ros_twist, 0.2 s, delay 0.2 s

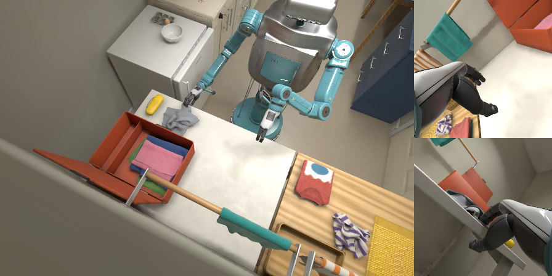R 443 -439 -11, 80 -17 -57, 56 -11 82, 56, tips 15 11 125, 22 82 126, 4 82 125. L 565 48 242, 21 1 -98, -98 -6 -21, 66, tips 15 -6 124, 21 -87 126, 4 -87 125. Base. Camera 1135 9 1278, -38 -17 -91, -44 90 2

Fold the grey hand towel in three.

right_twist: {linear: {x: -0.018, y: 0.000, z: -0.006}, angular: {x: 0.00, y: 0.00, z: 0.00}}
right_gripper: {position: 0.055}
right_thumb: {thumb_x: 0.000, thumb_y: 0.000, thumb_z: 0.000}
right_index: {index_x: 0.000, index_y: 0.000, index_z: 0.000}
right_middle: {middle_x: 0.000, middle_y: 0.000, middle_z: 0.000}
left_twist: {linear: {x: 0.000, y: 0.000, z: 0.000}, angular: {x: 0.00, y: 0.00, z: 0.00}}
left_gripper: {position: 0.066}
left_thumb: {thumb_x: 0.000, thumb_y: 0.000, thumb_z: 0.000}
left_index: {index_x: 0.000, index_y: 0.000, index_z: 0.000}
left_middle: {middle_x: 0.000, middle_y: 0.000, middle_z: 0.000}
cmd_vel: {linear: {x: 0.000, y: 0.000}, angular: {z: 0.00}}
